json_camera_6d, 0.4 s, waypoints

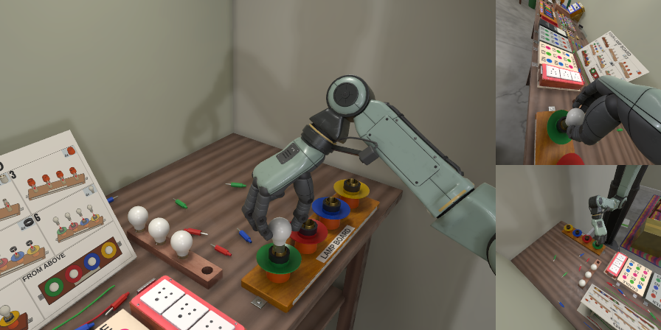R 59 113 745, -1 88 48, -97 12 -23, 37, tips 20 26 149, 31 82 150, 8 83 150, -13 52 68. Base. Camera 1447, 1 -88 -48
{"arm": {"position": [0.059, 0.113, 0.745], "rotation": [0.257, 0.469, -0.845, -0.966, 0.117, -0.229], "gripper": 0.037, "thumb": [0.020, 0.026, 0.149], "index": [0.031, 0.082, 0.150], "middle": [0.008, 0.083, 0.150], "ring": [-0.013, 0.052, 0.068]}, "base": [0.000, 0.000, 0.000]}

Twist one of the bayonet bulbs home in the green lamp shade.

{"arm": {"position": [0.059, 0.123, 0.750], "rotation": [0.257, 0.469, -0.845, -0.966, 0.116, -0.229], "gripper": 0.022, "thumb": [0.021, 0.038, 0.146], "index": [0.030, 0.076, 0.149], "middle": [0.008, 0.076, 0.148], "ring": [-0.013, 0.051, 0.068]}, "base": [0.000, 0.000, 0.000]}
